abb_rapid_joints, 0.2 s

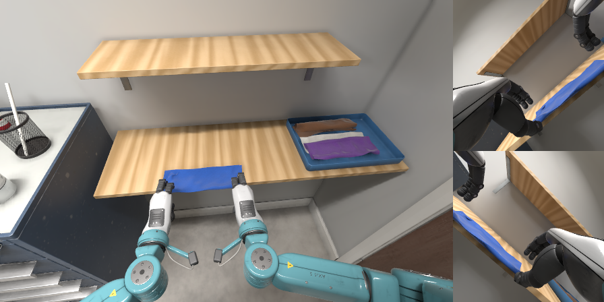R joints 22 26 -72 108 -61 -73 90, 453 -77 40, 72 -1 -69, 69 -1 72, 40, tips 15 19 125, 21 74 126, 4 74 125. L joints 11 30 -58 112 -64 -59 88, 456 115 40, 72 -1 -69, -69 0 -72, 40, tips 15 -19 125, 21 -74 126, 4 -74 125. Torso joints 328. Base. Camera 139 -9 562, 67 -8 -74, -12 -99 0
T_ROB_R: MoveAbsJ [22.0,26.2,-72.4,108.2,-60.7,-72.5,90.0], vmax, fine, tool0;
T_ROB_R: g_MoveTo 40.0;
T_ROB_R: Set_thumb [15.2,19.1,124.8];
T_ROB_R: Set_index [21.2,74.2,125.5];
T_ROB_R: Set_middle [4.3,74.0,125.4];
T_ROB_L: MoveAbsJ [10.7,29.6,-57.6,111.7,-63.6,-59.3,88.0], vmax, fine, tool0;
T_ROB_L: g_MoveTo 39.8;
T_ROB_L: Set_thumb [15.2,-19.5,124.7];
T_ROB_L: Set_index [21.0,-74.3,125.6];
T_ROB_L: Set_middle [4.4,-74.2,125.3];
Set_torso [327.8];
Set_base [0.0,0.0,0.0];

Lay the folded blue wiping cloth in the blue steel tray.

T_ROB_R: MoveAbsJ [20.7,23.9,-74.8,97.3,-74.2,-72.2,102.2], vmax, fine, tool0;
T_ROB_R: g_MoveTo 40.3;
T_ROB_R: Set_index [21.1,74.7,125.1];
T_ROB_R: Set_middle [3.6,74.8,125.1];
T_ROB_L: MoveAbsJ [9.8,27.6,-59.4,101.3,-80.3,-58.7,103.0], vmax, fine, tool0;
T_ROB_L: g_MoveTo 40.2;
T_ROB_L: Set_thumb [15.1,-19.5,124.7];
T_ROB_L: Set_middle [4.3,-74.1,125.5];
Set_base [-0.1,-0.2,0.0];
